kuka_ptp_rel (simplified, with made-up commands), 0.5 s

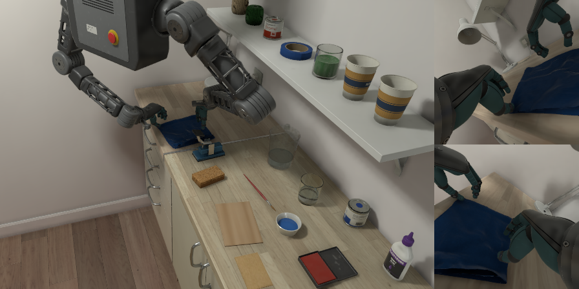R joints 10 52 -64 116 25 -36 12, 306 -110 49, -2 2 -100, 59 81 0, 43, tips 15 18 124, 21 76 126, 4 76 125, -13 76 122. L joints -5 27 -85 98 -72 -85 110, 225 56 27, 52 5 -85, -85 -10 -52, 26, tips 15 -27 124, 21 -67 125, 4 -68 125, -13 -68 122. Torso joints 583. Base. Camera -846 -1006 958, 67 47 -57, 60 -80 6

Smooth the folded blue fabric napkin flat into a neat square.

R: PTP_REL {A1 0.02, A2 -0.03, A3 -0.01, A4 -0.06, A5 0.02, A6 0.02, A7 -0.02}
L: PTP_REL {A1 0.26, A2 2.19, A3 -0.45, A4 6.11, A5 0.60, A6 -1.63, A7 -3.63}
L: GRIP(26.3)
